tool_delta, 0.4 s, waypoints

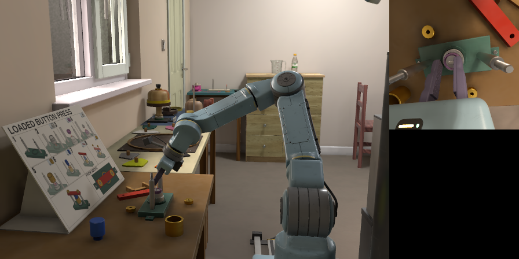R -123 398 1222, -53 84 5, 9 -1 100, 20. Camera 491, 0 19 98, 100 1 0

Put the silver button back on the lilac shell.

R506471461484500525539
